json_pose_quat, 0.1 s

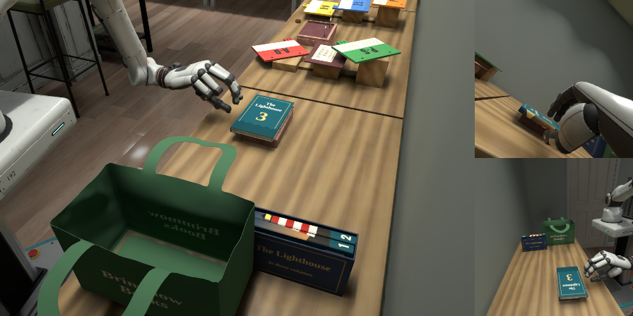R 513 430 60, 79 -17 -59, 58 -14 81, 30, tips 21 41 177, 34 92 178, 9 92 178, -14 57 93, -30 55 84. Base. Camera 728 -477 631, -16 75 -65, 98 21 0
{"arm": {"position": [0.513, 0.430, 0.060], "rotation": [0.351, 0.698, 0.556, 0.285], "gripper": 0.030, "thumb": [0.021, 0.041, 0.177], "index": [0.034, 0.092, 0.178], "middle": [0.009, 0.092, 0.178], "ring": [-0.014, 0.057, 0.093], "little": [-0.030, 0.055, 0.084]}, "base": [0.000, 0.000, 0.000]}

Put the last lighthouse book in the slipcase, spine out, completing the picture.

{"arm": {"position": [0.527, 0.427, 0.046], "rotation": [0.388, 0.674, 0.542, 0.319], "gripper": 0.031, "little": [-0.030, 0.056, 0.084]}}
